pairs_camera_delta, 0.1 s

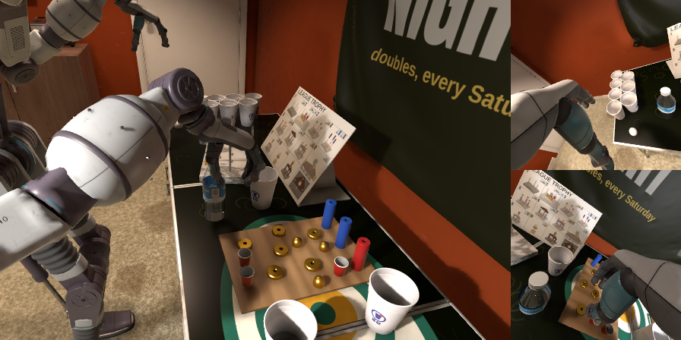R -53 19 765, -3 85 53, 97 -11 23, 45, tips 21 25 153, 34 91 155, 10 91 155. L -429 -511 1286, -3 84 54, -69 37 -62, 119, tips 21 14 152, 30 -130 154, 6 -130 154. Base. Camera 624, 5 -85 -52

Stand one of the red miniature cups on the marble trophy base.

R: position x=+14 y=+60 z=-25 rotation rx=+0.0 ry=-1.9 rz=-1.7 grip=+1 thumb thumb_x=+0 thumb_y=+0 thumb_z=+0 | L: position x=+0 y=+0 z=+0 rotation rx=+0.0 ry=+0.0 rz=+0.2 | base forward=+0 left=+0 turn_left=+0.0
